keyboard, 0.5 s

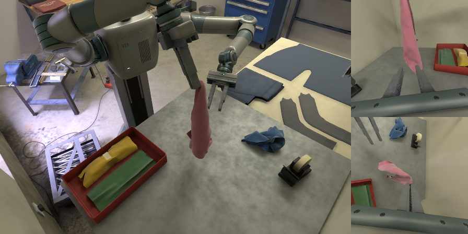R 35 414 512, 34 87 -35, 49 -48 -73, 3. L 132 680 684, -32 33 -89, -94 0 34, 38. Base. Camera 887, -4 73 68, 100 5 0

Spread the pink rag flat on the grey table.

R> d1 f6 s1 i5 e12 l3 x3 L> a12 r3 s9 k1
